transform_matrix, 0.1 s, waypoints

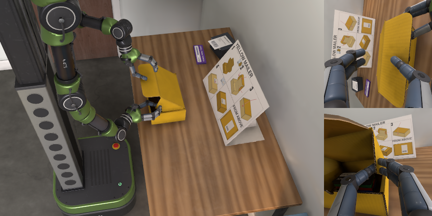R 388 -99 115, 98 18 1, 18 -98 -7, 0, tips 0 -8 144, 12 7 145, -12 8 146. L 367 14 233, 68 -41 -61, -67 -1 -74, 54, tips 0 36 145, 12 -35 147, -12 -35 147. Base. Camera 230 -1137 1445, 10 61 -79, 99 -16 0
right matrix: 0.007 0.176 0.984 0.388 -0.070 -0.982 0.176 -0.099 0.998 -0.070 0.005 0.115; gripper: 0.000; thumb: 0.000 -0.008 0.144; index: 0.012 0.007 0.145; middle: -0.012 0.008 0.146
left matrix: -0.299 -0.674 0.675 0.367 -0.911 -0.009 -0.412 0.014 0.284 -0.739 -0.611 0.233; gripper: 0.054; thumb: 0.000 0.036 0.145; index: 0.012 -0.035 0.147; middle: -0.012 -0.035 0.147
base: 0.000 0.000 0.000

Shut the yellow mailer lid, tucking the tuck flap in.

right matrix: 0.012 0.178 0.984 0.387 -0.072 -0.981 0.178 -0.098 0.997 -0.073 0.001 0.115; thumb: 0.000 0.009 0.135; index: 0.012 -0.001 0.143; middle: -0.012 -0.011 0.136
left matrix: -0.284 -0.706 0.649 0.365 -0.913 -0.007 -0.407 0.015 0.292 -0.709 -0.642 0.216; thumb: 0.000 0.037 0.145
